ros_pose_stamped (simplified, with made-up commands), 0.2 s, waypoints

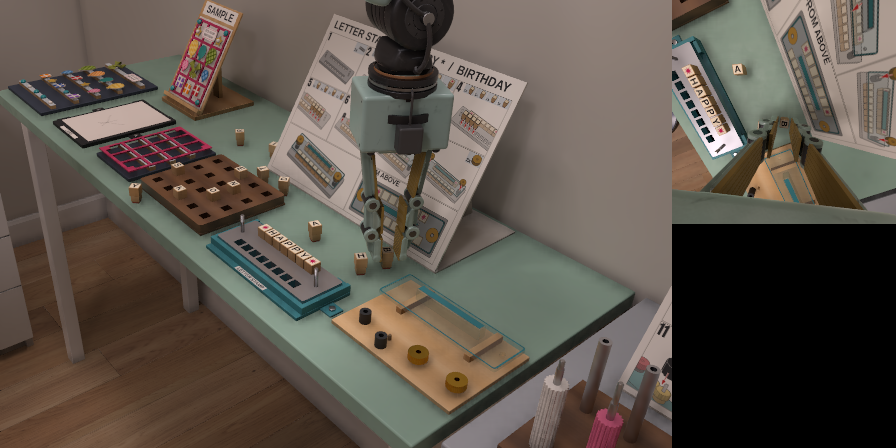R 928 -326 46, 0 0 -100, 86 -51 0, 24. Camera 269 -940 615, 57 64 -52, 76 -65 4
pose: {position: {x: 0.9277, y: -0.3261, z: 0.0465}, orientation: {x: 0.868, y: 0.496, z: -0.001, w: 0.001}}
gripper: {position: 0.0243}

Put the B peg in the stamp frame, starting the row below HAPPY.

pose: {position: {x: 0.9277, y: -0.3261, z: 0.0464}, orientation: {x: 0.868, y: 0.496, z: -0.001, w: 0.001}}
gripper: {position: 0.0134}
